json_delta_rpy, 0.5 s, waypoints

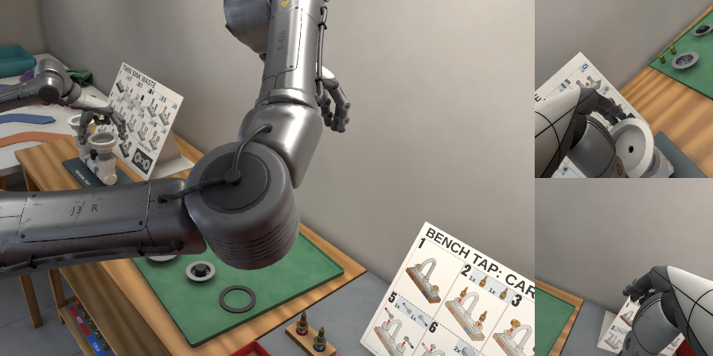R 668 -140 489, 0 0 -100, 100 0 0, 104, tips 9 -10 133, 25 112 135, 7 113 135, -11 113 131. L 437 588 175, 1 0 -100, -100 -2 -1, 95, tips 10 5 134, 26 -107 135, 7 -107 135, -11 -44 71. Base. Camera 239 -785 843, 42 75 -51, 88 -46 5

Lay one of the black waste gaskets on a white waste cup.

{"right": {"position": {"x": -0.1, "y": 0.0, "z": 0.0}, "rotation": {"roll": 0.1, "pitch": 0.0, "yaw": 0.0}}, "left": {"position": {"x": -0.4, "y": 0.0, "z": 13.4}, "rotation": {"roll": 0.0, "pitch": 0.0, "yaw": -0.3}, "thumb": {"thumb_x": -0.2, "thumb_y": -0.1, "thumb_z": 0.0}, "index": {"index_x": -0.1, "index_y": 0.1, "index_z": 0.0}, "middle": {"middle_x": -0.1, "middle_y": -0.2, "middle_z": 0.0}, "ring": {"ring_x": 0.0, "ring_y": -0.2, "ring_z": 0.8}}}
